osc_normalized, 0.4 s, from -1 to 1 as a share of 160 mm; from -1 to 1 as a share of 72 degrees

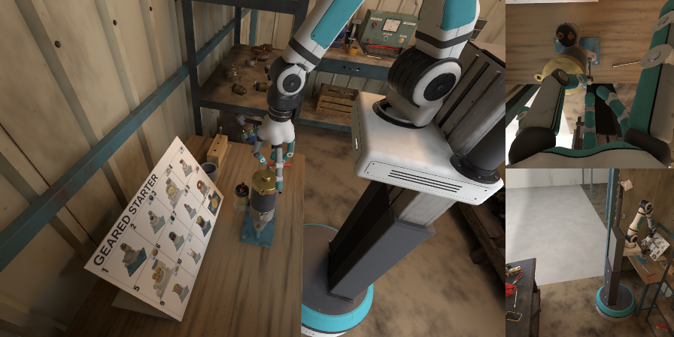R 377 148 1042, 1 0 -100, -76 -65 -1, 24, tips 0 -20 146, 113 -36 129, 12 16 146, -12 16 147, -113 -37 129. Camera 325 665 1498, 14 -70 -70, -96 -27 8

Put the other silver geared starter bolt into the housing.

[0.157, -0.231, 0.098, 0.022, -0.117, 0.146, 0.70, 0.000, 0.000, 0.000, 0.000, 0.000, 0.000, 0.000, 0.000, 0.000, 0.000, 0.000, 0.000, 0.000, 0.000, 0.000]
